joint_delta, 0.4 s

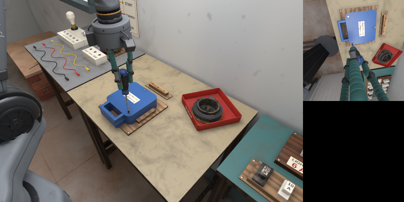R joints -29 38 13 112 -18 63 -129, 508 24 230, 1 -1 -100, 97 23 1, 37. Torso joints 802. Base. Camera 106 -282 594, 65 33 -68, 42 -91 -4

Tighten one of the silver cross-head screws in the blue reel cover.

R473532515486497503718463
